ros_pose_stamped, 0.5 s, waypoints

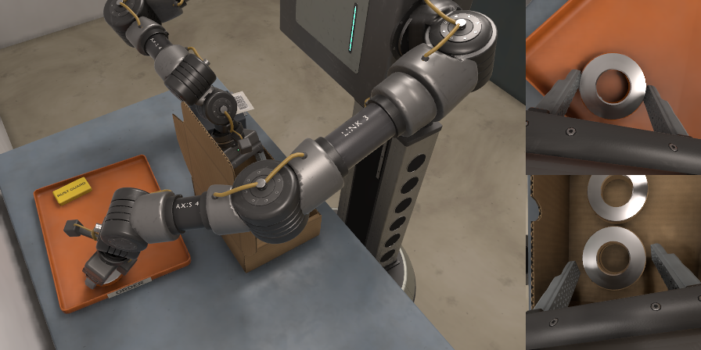R 330 24 899, -11 45 -88, 97 24 0, 90. L 685 43 883, 23 -40 -89, -87 -50 0, 79. Base. Camera 675 690 1805, -32 -57 -76, -86 51 -2
right_pose: {position: {x: 0.3297, y: 0.0239, z: 0.8986}, orientation: {x: -0.598, y: -0.764, z: -0.148, w: 0.191}}
right_gripper: {position: 0.0895}
left_pose: {position: {x: 0.6850, y: 0.0426, z: 0.8834}, orientation: {x: 0.841, y: -0.485, z: 0.206, w: 0.121}}
left_gripper: {position: 0.0795}
base: {forward: 0.0000, left: 0.0000, turn_left: 0.000}

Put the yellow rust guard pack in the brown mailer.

right_pose: {position: {x: 0.3287, y: -0.0531, z: 0.9616}, orientation: {x: -0.624, y: -0.759, z: -0.114, w: 0.146}}
left_pose: {position: {x: 0.6283, y: 0.1207, z: 0.9315}, orientation: {x: 0.777, y: -0.580, z: 0.195, w: 0.146}}
left_gripper: {position: 0.0691}
